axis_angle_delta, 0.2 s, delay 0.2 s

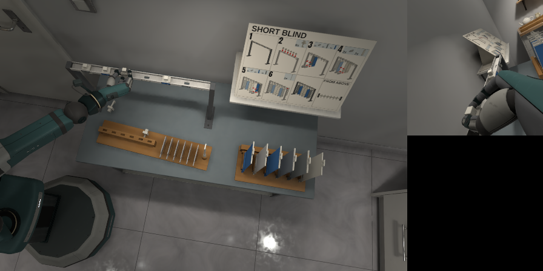R 495 635 378, -2 96 -28, 100 1 -3, 6, tips 15 31 124, 16 58 125, 7 44 67. Base. Camera 853 171 1316, -3 27 -96, 99 16 1

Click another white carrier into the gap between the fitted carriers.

position: 0.0 -0.1 0.1; rotation: -0.22 -0.43 -0.88 0.1; gripper: 1.1; thumb: 0.0 -0.3 0.0; index: 0.0 0.3 0.0; middle: 0.0 0.0 -0.1
base: 0.0 0.0 0.0
